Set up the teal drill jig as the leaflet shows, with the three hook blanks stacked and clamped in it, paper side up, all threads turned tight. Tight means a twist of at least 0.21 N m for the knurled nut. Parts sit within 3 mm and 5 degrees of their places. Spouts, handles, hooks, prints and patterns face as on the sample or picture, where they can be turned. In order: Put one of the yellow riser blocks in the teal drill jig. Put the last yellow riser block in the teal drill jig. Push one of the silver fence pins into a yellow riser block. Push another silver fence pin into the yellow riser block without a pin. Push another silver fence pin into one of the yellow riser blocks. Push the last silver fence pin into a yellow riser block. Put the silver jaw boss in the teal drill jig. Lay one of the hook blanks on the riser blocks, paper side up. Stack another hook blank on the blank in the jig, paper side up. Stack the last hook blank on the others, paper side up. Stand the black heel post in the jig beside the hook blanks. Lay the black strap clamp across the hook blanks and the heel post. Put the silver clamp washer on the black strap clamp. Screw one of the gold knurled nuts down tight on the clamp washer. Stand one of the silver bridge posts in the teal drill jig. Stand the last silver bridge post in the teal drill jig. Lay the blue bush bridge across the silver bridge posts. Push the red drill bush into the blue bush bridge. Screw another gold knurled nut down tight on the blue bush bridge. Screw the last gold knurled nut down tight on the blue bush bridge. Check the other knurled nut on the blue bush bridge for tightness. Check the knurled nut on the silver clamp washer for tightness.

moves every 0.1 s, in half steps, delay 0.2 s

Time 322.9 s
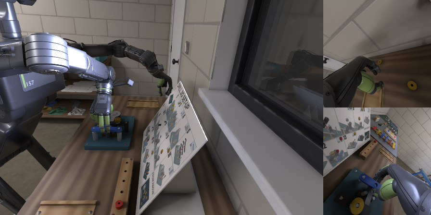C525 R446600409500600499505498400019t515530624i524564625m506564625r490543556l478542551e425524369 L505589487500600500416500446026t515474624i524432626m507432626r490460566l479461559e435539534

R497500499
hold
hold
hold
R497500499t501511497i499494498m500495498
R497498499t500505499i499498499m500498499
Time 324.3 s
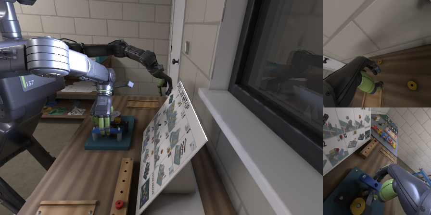C525 R446601409500600498505498400030t515524624i524569625m507569625r490543556l478541551e425525369 L505589487500600500416500446026t515474624i524432626m507432626r490460566l479461559e435539534

Rr500500504l500500503
R497492499l500500502
R497482499r500500502
R499468496r500500502
R499456492l501500501e490464497
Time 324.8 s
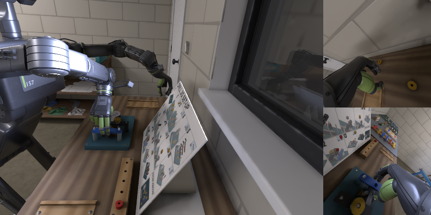C525 R446601409500600498505498400032t515524624i524570625m507570625r490540564l478540558e425524369 L505589487500600500416500446026t515474624i524432626m507432626r490460566l479461559e435539534

R509458470e485452486
R522468442e483464462
R534480419e482482441
R540488406e481492437
R544494405
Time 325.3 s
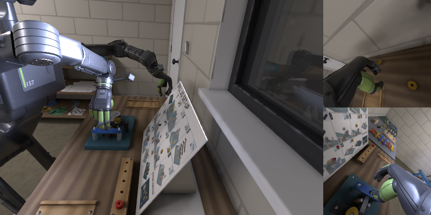C525 R450591401500600499505499400032t515524624i524570625m507570625r490540566l479539559e420515361 L505589488500600500416500446026t515474624i524432626m507432626r490460566l479461559e435539534

R547498408502500499500
R545502409
R544506407
R540510406
R535512404
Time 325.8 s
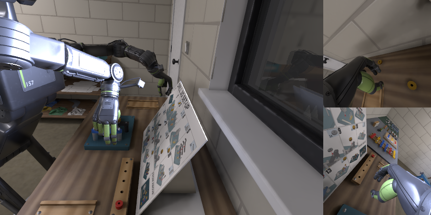C525 R461591378500600500505500400032t515524624i524570625m507570625r490540566l479539559e416515348 L505589487500600500416500446026t515474624i524432626m507432626r490460566l479461559e435539534

R530514403
R528516402
R522518404
R518522405
R513522421
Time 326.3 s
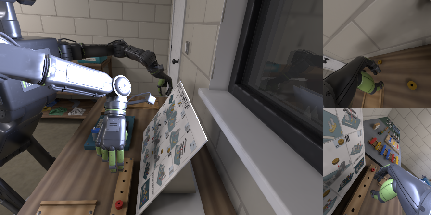C525 R471595352500600500505500400032t515524624i524570625m507570625r490540566l479539559e411519337 L505589487500600500416500446026t515474624i524432626m507432626r490460566l479461559e435539534

R509522440
R504516463
R501510483500500500500
R499504496
hold
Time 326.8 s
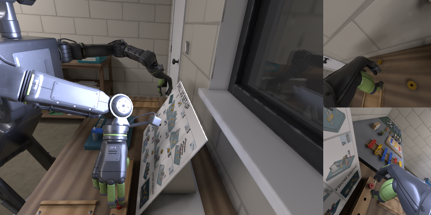C525 R475601333500600500505500400032t515524624i524570625m507570625r490540566l479539559e408524331 L505589487500600500416500446026t515474624i524432626m507432626r490460566l479461559e435539534

hold
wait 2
R496498501
hold
R498498501
hold
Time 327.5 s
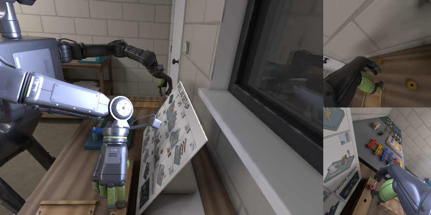C525 R475602333500600500505500400032t515524624i524570625m507570625r490540566l479539559e408525331 L505589487500600500416500446026t515474624i524432626m507432626r490460566l479461559e435539534

R498498501
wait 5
R496506499t500502500
R496514499t501506499i500498500m499497500r500500498l500500499
R496524499t500502500i500499500m500499500r499500500l500499500
R496528499t500498500r500500501l500500501
R497522499501500497500r500500501l500500501
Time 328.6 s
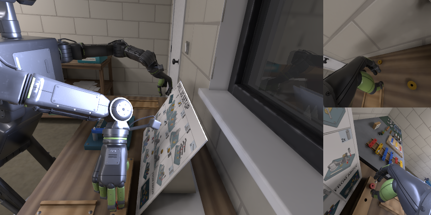C525 R475603333500600500505500400029t515526624i524570625m506570625r490540566l479539559e408526331 L505589487500600500416500446026t515474624i524432626m507432626r490460566l479461559e435539534

R497514499
hold
hold
hold
hold
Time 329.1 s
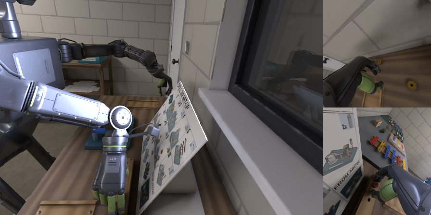C525 R475609333501600501505501400030t515524624i524569625m507569625r490540566l479539560e409528330 L505589487500600500416500446026t515474624i524432626m507432626r490460566l479461559e435539534

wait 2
Rt500504500i500496500m500496500
hold
Rt500504500i500496500m500495500
Rt500504500i500496500m500495500
Ri500496500m500495500
Rt500503500i500496500m500495500
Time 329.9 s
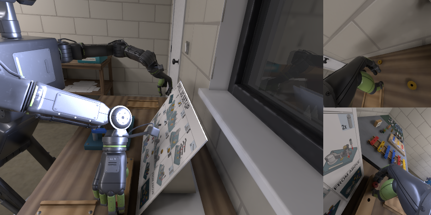C525 R475609333501600501505500400021t515528624i524565625m507564625r490540566l479539560e409528330 L505589487500600500416500446026t515474624i524432626m507432626r490460566l479461559e435539534

Rt500503500i500496500m500495500
Rt500501500i500496500m500501500
Ri499500500m500499499
Rt500505498i499499499m499496498r500500499l500500499
Rt501508498i499497499m499494498r500500497l500500497
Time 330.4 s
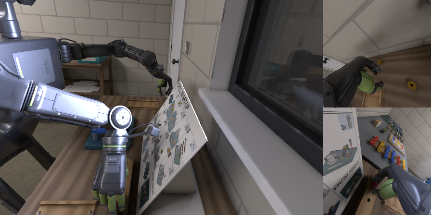C525 R475609333501600500505500400015t515530624i524560626m507561625r490540566l479539560e409528330 L505589487500600500416500446026t515474624i524432626m507432626r490460566l479461559e435539534

Rl501500497
R498494501i500496499m500496499r500500497
R498486501r500500497l501501498
R497476503t500507498r500500497l500500498
R496468506r500500497l500500498
